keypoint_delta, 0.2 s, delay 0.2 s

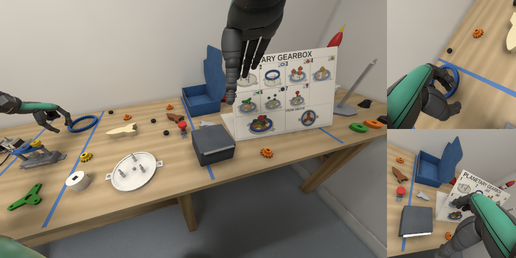R 71 109 258, 0 100 0, 25 0 97, 96, tips 15 -12 123, 21 106 124, 4 106 125, -13 107 122, -28 104 102. L -572 309 413, -1 100 -1, -27 -1 -96, 30, tips 15 -25 124, 24 -70 125, 7 -69 125, -10 -40 66, -21 -39 59. Base. Camera 385, -4 66 75, 100 7 0

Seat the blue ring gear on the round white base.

R500500500 L482505525503501497496500508t500501501i500500500m500500500r500500501l500500500 B500500500
